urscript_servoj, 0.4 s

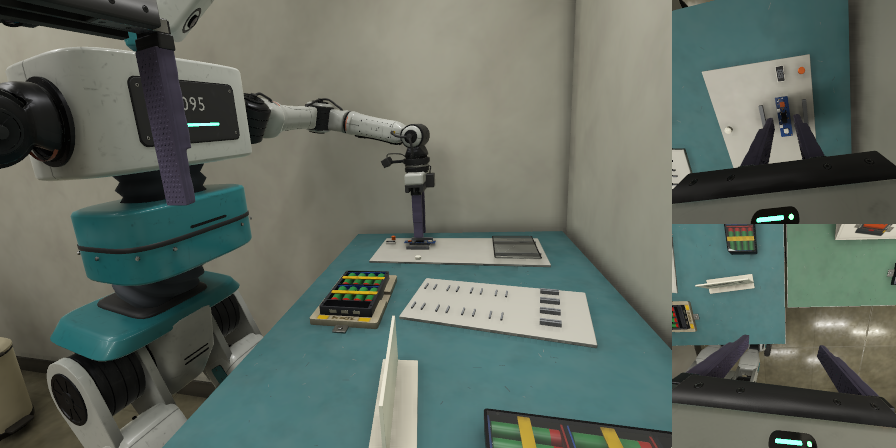R joints -14 131 28 113 -50 83 -145, 372 -309 297, 0 0 -100, 0 -100 0, 128. L joints 58 92 -74 97 -90 75 13, 348 542 46, 0 -1 -100, -13 99 -1, 37. Torso joints 319. Base. Camera 633 -452 329, -47 85 -23, 88 46 -10
servoj([-0.2498, 2.2819, 0.4870, 1.9678, -0.8805, 1.4408, -2.5233]) # right
rq_move(0) # right
servoj([1.0171, 1.6100, -1.2860, 1.7001, -1.5769, 1.3018, 0.2205]) # left
rq_move(181) # left
set_torso([0.319])
set_base([0.000, 0.000, 0.0000])

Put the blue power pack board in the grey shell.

servoj([1.0007, 1.6061, -1.2989, 1.6954, -1.5815, 1.2729, 0.2186]) # left
set_base([0.000, 0.000, 0.0004])
